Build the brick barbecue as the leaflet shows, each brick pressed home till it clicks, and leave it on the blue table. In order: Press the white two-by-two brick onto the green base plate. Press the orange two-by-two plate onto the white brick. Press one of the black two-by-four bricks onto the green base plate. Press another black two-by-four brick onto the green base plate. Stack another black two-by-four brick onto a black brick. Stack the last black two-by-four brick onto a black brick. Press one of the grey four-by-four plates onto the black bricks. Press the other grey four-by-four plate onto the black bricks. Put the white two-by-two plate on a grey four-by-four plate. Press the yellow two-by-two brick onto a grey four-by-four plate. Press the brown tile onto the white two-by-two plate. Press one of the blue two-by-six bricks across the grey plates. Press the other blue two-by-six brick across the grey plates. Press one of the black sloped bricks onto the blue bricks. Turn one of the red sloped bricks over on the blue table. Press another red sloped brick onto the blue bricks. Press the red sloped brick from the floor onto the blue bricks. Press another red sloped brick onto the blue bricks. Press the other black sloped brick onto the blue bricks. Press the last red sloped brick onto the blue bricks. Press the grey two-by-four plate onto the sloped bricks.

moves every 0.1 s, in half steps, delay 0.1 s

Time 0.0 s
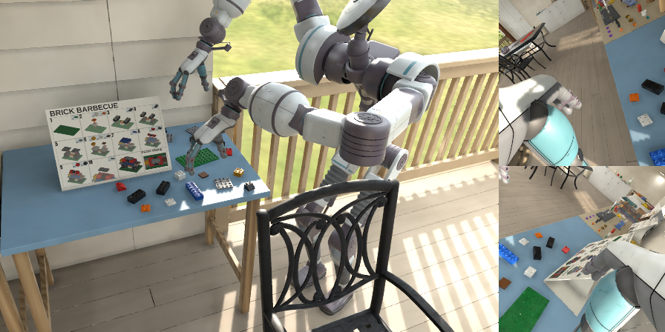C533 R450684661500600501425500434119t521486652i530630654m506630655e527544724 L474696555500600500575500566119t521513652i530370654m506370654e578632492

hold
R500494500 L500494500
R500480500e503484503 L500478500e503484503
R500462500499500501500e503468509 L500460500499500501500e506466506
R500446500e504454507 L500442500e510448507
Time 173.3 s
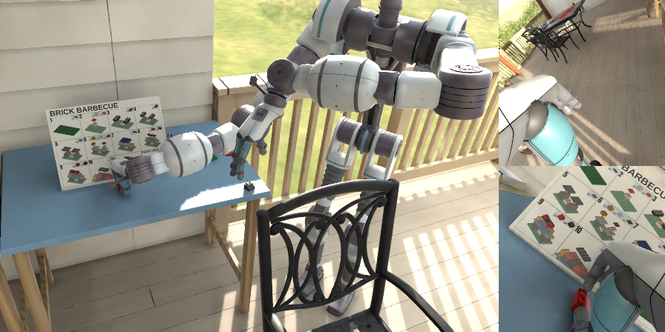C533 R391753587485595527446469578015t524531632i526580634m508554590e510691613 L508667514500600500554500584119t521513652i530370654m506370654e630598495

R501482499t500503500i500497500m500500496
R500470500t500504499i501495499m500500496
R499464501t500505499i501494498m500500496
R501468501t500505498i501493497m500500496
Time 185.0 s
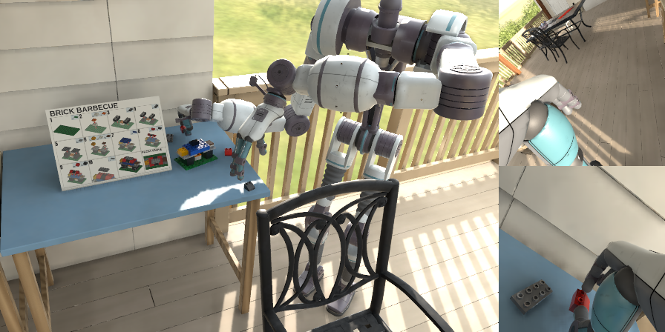C533 R439745691490595530458469585014t525533634i526580636m509555580e562724689 L508667514500600500554500584119t521514652i530370654m506370654e630598494

R523472466497450500500e542474607
R526470464494444500500e537462625
R528472462494440497500e542460615
R525472459493440498500e545462593
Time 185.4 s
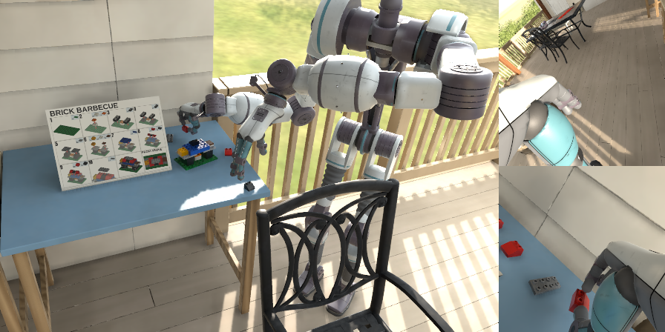C533 R443739684481596523431471566014t525533634i526579636m509556578e569720707 L508667514500600500554500584119t521513652i530370654m506370654e630598495

R525472459493440498500e547466574
R525472459493440498500
R525472459493440498500
R523470461493440498500
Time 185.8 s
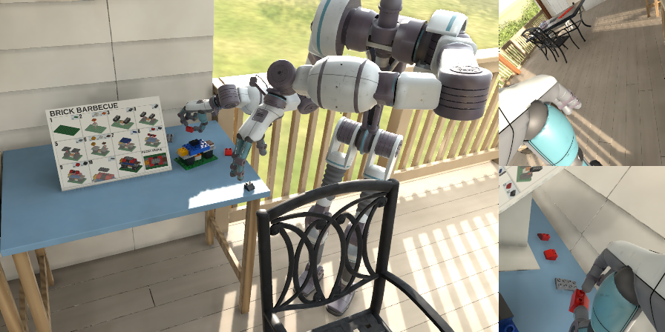C533 R448734675477597511409474534014t525533634i526579636m509556578e577713723 L508667514500600500554500584119t521513652i530370654m506370654e630598494

R523472461493440498500e502424606
R523476461493440498500e490414607
R525478457493440498500e478406604
R525480457493440498500
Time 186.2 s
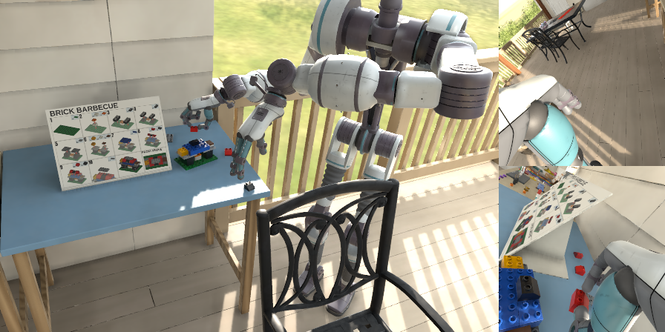C533 R452729667476597498403476495014t525533634i526579636m509556578e577699743 L508666514500600500554500584119t521513652i530370654m506370654e630597495

R523482455493438498500
R525486457492440497500
R523492458492442497500
R522496459494448497500
